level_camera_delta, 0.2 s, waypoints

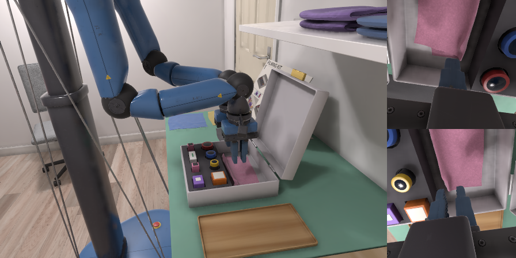R 113 415 654, 1 100 -1, 99 0 12, 16. L 101 438 798, 0 100 0, -99 0 -12, 0. Base. Camera 517, -3 43 90, 100 6 0

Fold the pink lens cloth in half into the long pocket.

R500500500501500499500 L506518498500500499501 B500500500
